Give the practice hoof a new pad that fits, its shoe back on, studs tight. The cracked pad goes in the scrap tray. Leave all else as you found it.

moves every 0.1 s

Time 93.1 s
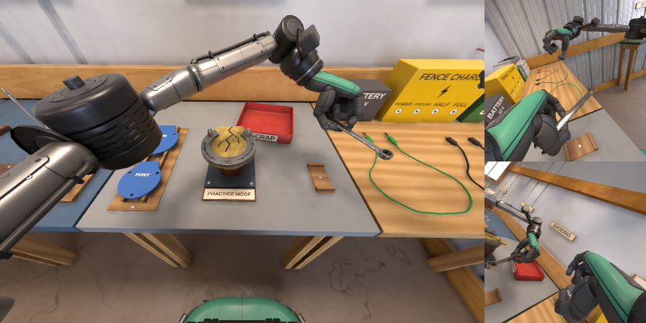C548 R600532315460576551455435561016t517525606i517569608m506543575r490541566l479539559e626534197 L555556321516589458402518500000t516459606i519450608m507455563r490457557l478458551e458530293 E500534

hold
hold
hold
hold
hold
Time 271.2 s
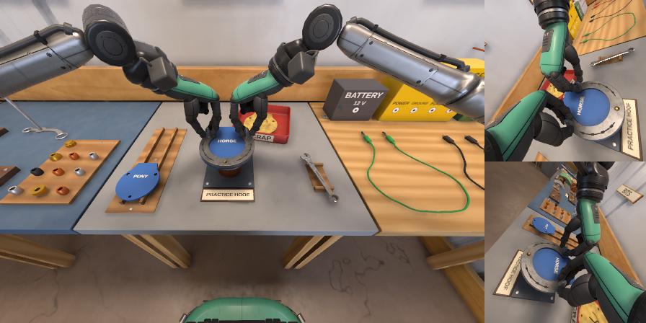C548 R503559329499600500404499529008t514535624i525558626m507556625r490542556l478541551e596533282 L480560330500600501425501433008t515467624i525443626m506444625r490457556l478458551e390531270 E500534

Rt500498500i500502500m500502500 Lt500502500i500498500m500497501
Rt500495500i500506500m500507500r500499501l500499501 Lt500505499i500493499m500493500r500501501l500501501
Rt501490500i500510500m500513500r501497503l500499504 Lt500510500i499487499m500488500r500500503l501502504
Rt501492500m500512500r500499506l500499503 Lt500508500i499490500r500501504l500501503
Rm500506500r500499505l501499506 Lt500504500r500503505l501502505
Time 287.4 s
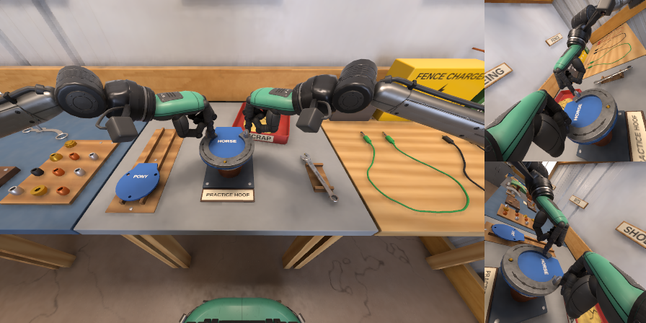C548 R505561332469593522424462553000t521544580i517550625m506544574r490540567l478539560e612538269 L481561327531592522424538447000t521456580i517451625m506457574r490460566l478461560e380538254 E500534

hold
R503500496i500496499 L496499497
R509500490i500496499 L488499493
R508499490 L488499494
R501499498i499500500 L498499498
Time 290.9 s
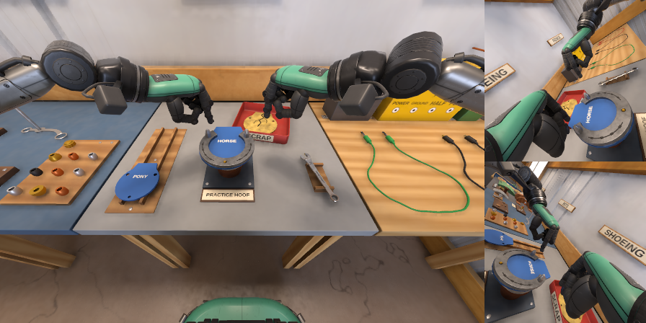C548 R517548330465589530431454556000t521544580i517548624m506544574r490540567l478539560e620536256 L480553331530593520423537448000t521456580i515442627m506457574r490460566l478461560e381536257 E500534

R553487486504504505500 L503483498499506502500i501508498
R553490486503504504500 L503489499499507503500i501509498
R554491486502504503500 L504491500499507503500i501505498
R555491486502504503500 L505491500499507503500
R555491486503504503500 L506491499499507503500
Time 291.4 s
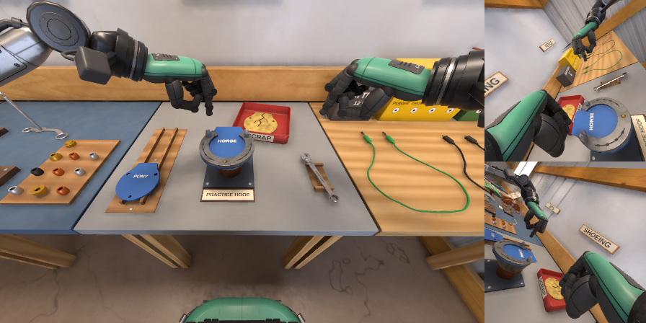C548 R545542323461584538439446558000t521544580i517547624m506544574r490540567l478539560e629531226 L482547331528595515416532456000t521456580i517452624m506457574r490460566l478461560e385535263 E500534

R555491485503504503500e498496448 L505491498498507503500
R554491485503504502500 L504491498498507502500
R554491485502504503500 L504492499499506502500
R554492486502504503500 L503494500499505502500
R554491486503503503500 L503495500499504501500
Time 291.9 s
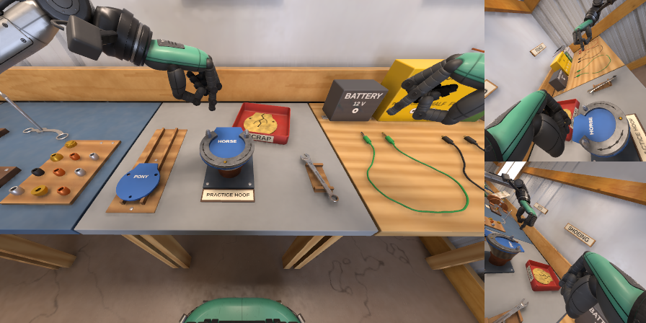C547 R573538316460580545447440560000t521544580i517547624m506544574r490540567l478539560e626532202 L484544330525596510410527466000t521456580i517452624m506457574r490460566l478461560e389534268 E500534

R554491485503503502500 L502497500500503501500
R553492485502504502500
R548492487502504502500 L500500499500500500500
R540494489502503502500
R524496494e498508496
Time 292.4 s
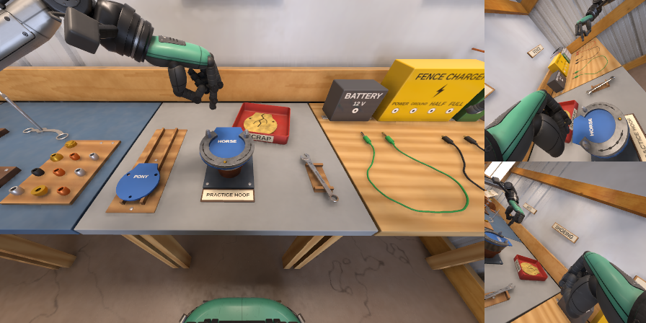C547 R598534310459576551453435560000t521544580i517547624m506544574r490540567l478539560e623536192 L484543330525596509409526468000t521456580i517452624m506457574r490460566l478461560e390534269 E500534

Re500506501 Le499497499
hold
R499499500
hold
hold
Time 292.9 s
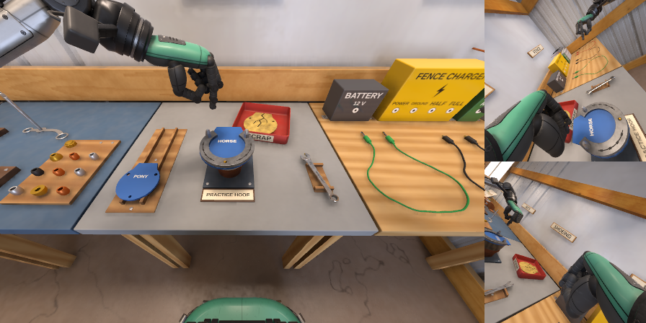C547 R600533309460575552454434560000t521544580i517547624m506544574r490540567l478539560e623537193 L484543330525596509409527468000t521456580i517452624m506457574r490460566l478461560e389533269 E500534

R500500500 L500500501
R501500500
hold
R500500500
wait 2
Lt500500501
Lt499501516i498487504
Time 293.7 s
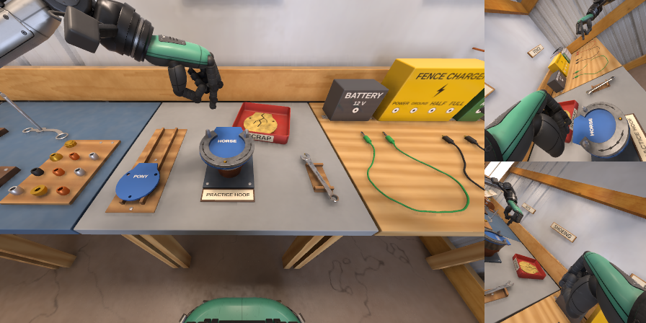C548 R601533309460576552454435560000t521544580i517547624m506544574r490540567l478539560e623537193 L484543330525596509409526468000t521456580i517452624m506457574r490460566l478461560e389533269 E500534

Lt497516537i497465505
Lt495544541i498452500l501500500
Lt496550526i499458495
Lt498540507i501475495
Lt499519498i501489497
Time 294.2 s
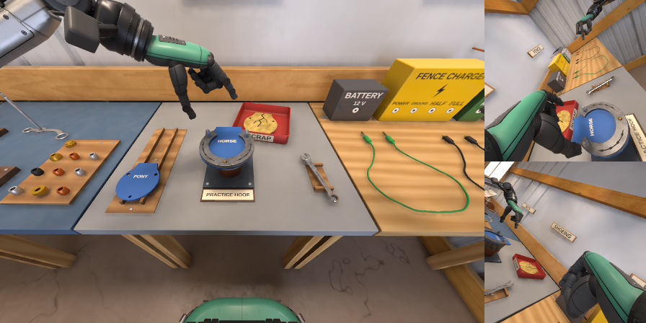C548 R601533309460576552454435560000t521544580i517547624m506544574r490540567l478539560e623537193 L484543330525596509409526468062t516505625i515398624m506457574r490460566l478461560e389533269 E500534

Lt499508498
hold
hold
hold
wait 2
L516501498498501501500t500494502i499512502
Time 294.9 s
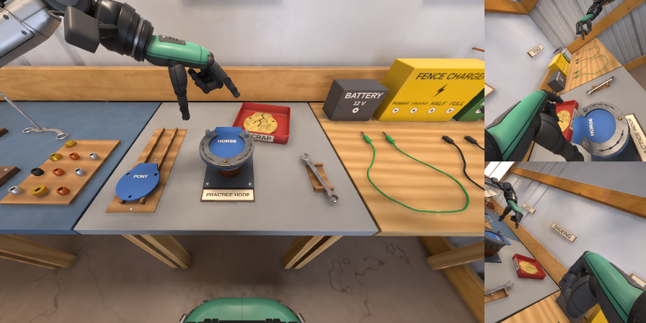C548 R601533309460576552454435560000t521544580i517547624m506544574r490540567l478539560e623537193 L485543330525596509409526468072t515513623i515395624m506457574r490460566l478461560e389533269 E500534

L532503497496503503500t500489502i499517499
L547505496494504505500t500489501i500516496
L554506495494505505500t500489500i500512488
L557506494493505505500t500491496i501512485e544490531
L557506494493505505500t500490490i501511488e548488528
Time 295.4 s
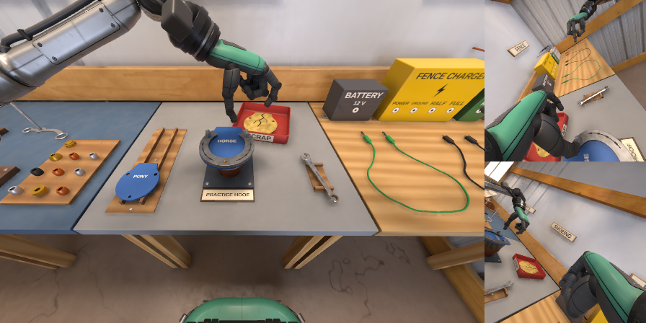C548 R601533309460576552454435560000t521544580i517547624m506544574r490540567l478539560e623537192 L510546327517599496405515473040t515495623i515422611m506457574r490460566l478461560e406530283 E500534

L556507494493505505500t501488483i502510494e550490524
L556510494494505504500t501490486i501508499e551493520
L552518495494504504500t501489491
L547528497495503503500t501490497
L539539499497502502500t500499499i501503499r500500499
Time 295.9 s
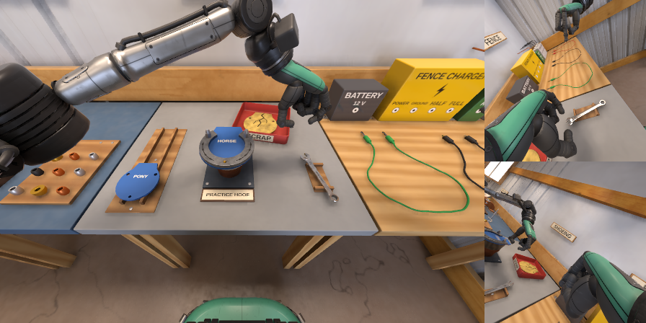C548 R601533309460576552454435560000t521544580i517547624m506544574r490540567l478539560e623537193 L536555324508598484402504479018t517478607i517431608m506457574r490460566l478461560e431528293 E500534

L533545500498502502500t500496499i501508497m500500498r500500497l501499498
L530549500498501501500t500499500i500500499m500499500r500501500l501500500
L529548501498501501500i499497501r500500501e528519501
L525543501499501501500t500498500l500500501e527516500
L520534500499501501500e522513498
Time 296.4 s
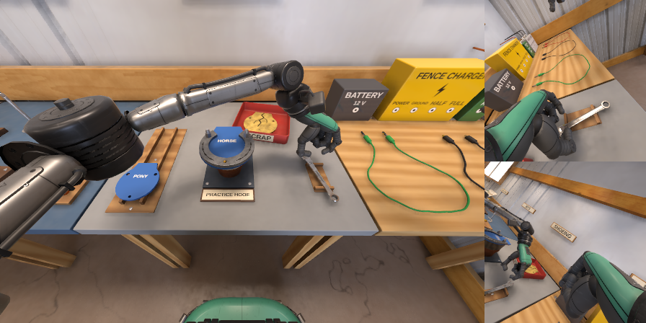C548 R601533309460576552454435560000t521544580i517547624m506544574r490540567l478539560e623537192 L551579324504598480402501482017t517475606i517431608m506456574r490460566l479461560e447537294 E500534

L512520500
L504508500
hold
hold
hold
hold
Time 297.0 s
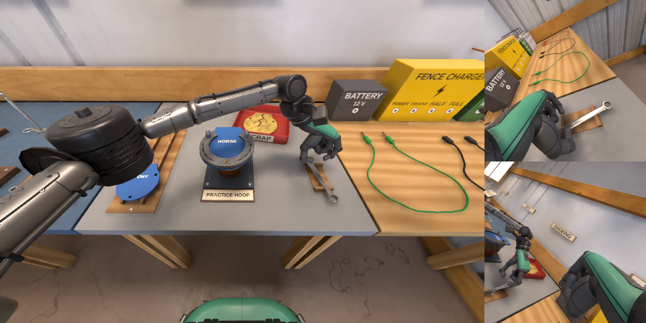C547 R601534309460576552454435560000t521544580i517547624m506544574r490540567l478539560e623537193 L553583324504598480402500482016t517474606i517431608m506456574r490460566l479461560e451540294 E500534

L499509501500499500500
L499519502500498500500
L499524502500497500500
L499522502
L500517501
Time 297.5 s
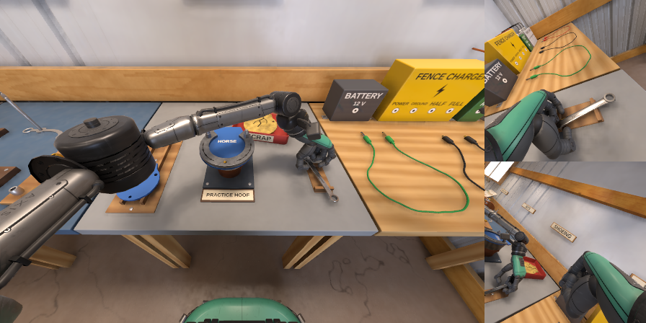C547 R601534309460576552454435560000t521544580i517547624m506544574r490540567l478539560e623537193 L552591325505598480402501479016t517474606i517431608m506456574r490460566l479461560e450544293 E500534

L500513500
L500507499
hold
hold
hold
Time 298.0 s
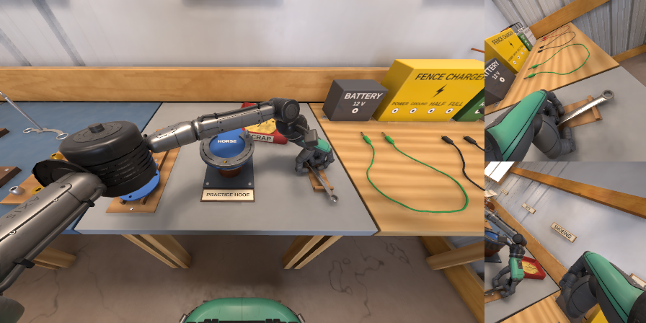C547 R601534309460576552454434560000t521544580i517547624m506544574r490540567l478539560e623537193 L553594324506598480402501479015t517474606i517432607m506456574r490460566l479461560e450546293 E500534

Lt501498500i500502500
L499501502t501495500i500504500
Li500505500
Li500505500
Li500505500
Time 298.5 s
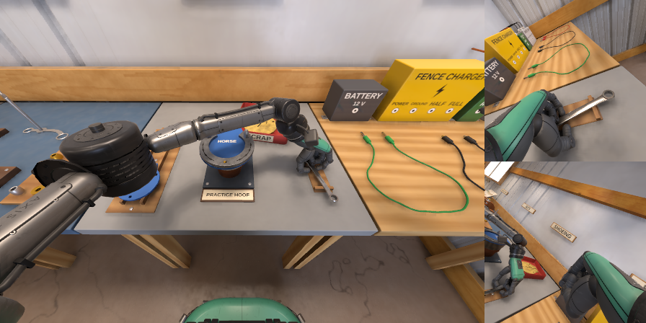C547 R601534309460576552454434560000t521544580i517547624m506544574r490540567l478539560e623537193 L553594325505598480402501479008t518469606i518437608m506456574r490460566l479461560e450546293 E500534

Lt500499500i501505500
Lt500498500i501505500
Lt500497500i501505500
Lt500497500i499500500m500500501
Lt500497500
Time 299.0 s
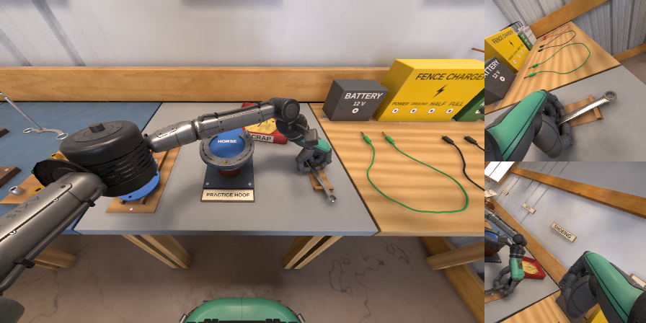C547 R601534309460576552454434560000t521544580i517547624m506544574r490540567l478539560e623537193 L553594325505598480402501479003t517466606i518441608m506456574r490460566l479461560e451546293 E500534

Lt500499499i500503498
Lt501493496i502510495m500500498r500500498l500500498
Lt502486492i504516491m500500497r500500497
Lt502484491i503516490m500500497r500500497l501500497
Lt501487493i502511494m500500497r500500497
Lt501489494i502510495m500500497r500500497l501499497
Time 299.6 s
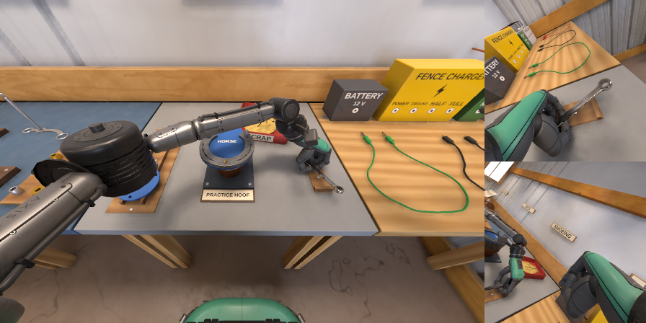C547 R601534309460576552454435560000t521544580i517547624m506544574r490540567l478539560e623537193 L552594325505598480402501479000t518460604i520449604m506456569r490460563l479461557e451546293 E500534

Lt501492496i501508497m500500497r500500497
Lt501490495i502509495m500500497r500500497l500500498
Li502510495m500500497r500499497l500500498
Lt501489494m500500497l500500498
L500498499498502498500t501490495i502509495m500499498r500499497l500499498
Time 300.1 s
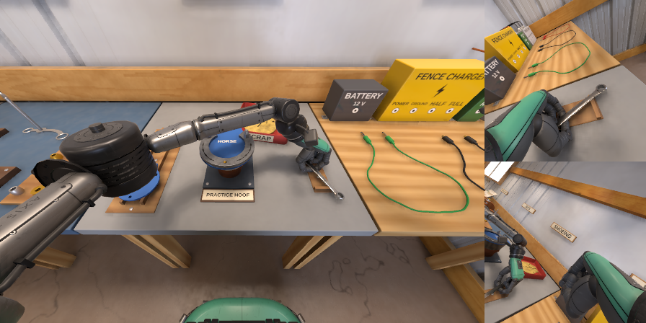C547 R601534309460576552454434560000t521544580i517547624m506544574r490540567l478539560e623537193 L552594325505598480402501479000t518460605i520450606m506456564r490459559l479460554e451546293 E500534

L500496499496506496500t500492497i501507497m500499498l500499498
L500493499493509495500t501492496m500499499r500499498
L501489499491510493500i501507496l500499499e511501499
L501479499489508491500t501491495r499498499e509493501
L500468499488505491500e505486502
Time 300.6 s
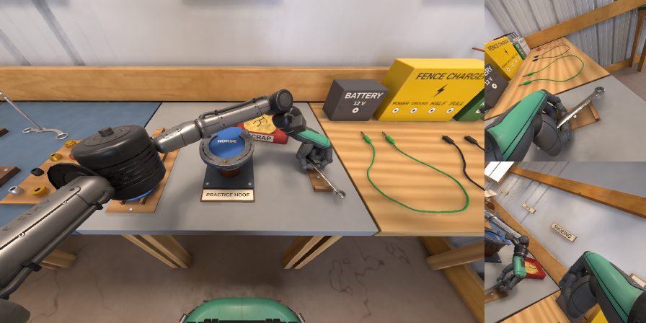C548 R601533309460576551454435560000t521544580i517547624m506544574r490540567l478539560e623537193 L553589324512593466401509491000t517460606i520451607m506455562r490458556l478459551e454547292 E500534

L500458498491504493500t502489494i501508494e502477503
L500453496494504495500t502487493i502510493e501475502
L500450495498504497500t502486492i502511492e501476502
L500450495500504498500t503484490i503513490e502477501
L500457495500504499500t503483489i503514489e503476499
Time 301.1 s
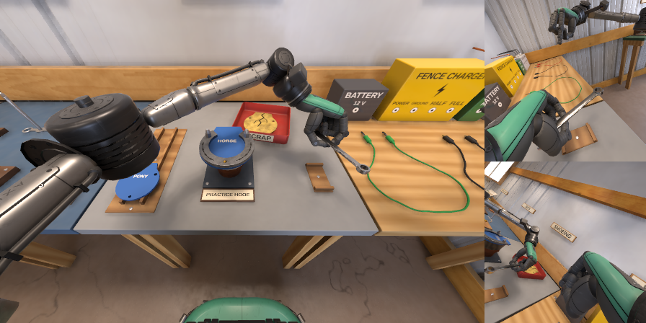C548 R601533309460576552454434560000t521544580i517547624m506544574r490540567l478539560e623537193 L553566322516589458401517497000t517460606i519450607m506455562r490457556l478458551e455535294 E500534

L500464497500503499500m500500501e503477498
L500478498500502499500
Lr500500501
hold
hold
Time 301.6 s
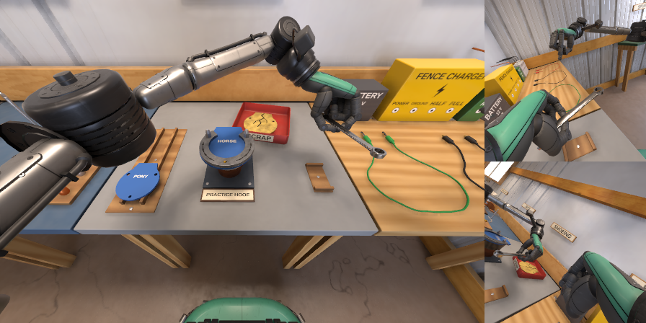C547 R601533309460576552454434560000t521544580i517547624m506544574r490540567l478539560e623537193 L553556321516589457402518500000t517459606i520450607m506455563r490457556l478458551e456529293 E500534

B500502500
B498512500
B496527500
B494541501
B492551501
